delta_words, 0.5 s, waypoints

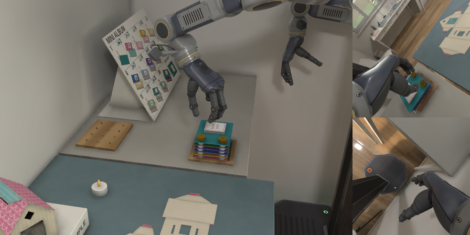R 463 523 1350, 62 76 -18, -76 64 9, 96, tips 15 -12 123, 21 106 124, 4 106 125, -13 107 122, -28 104 102. L 72 467 912, 2 100 -1, -79 2 61, 34, tips 15 -23 124, 23 -72 125, 6 -71 125, -10 -40 66, -21 -39 60. Base. Camera 1401, 0 46 89, 100 0 0

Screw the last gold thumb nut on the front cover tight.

R right 1 tipaway 0 L right 30 up 57 near 28 ccw 1 open 26t500513500i500488500m500487500r500500499l499500499 B501500500
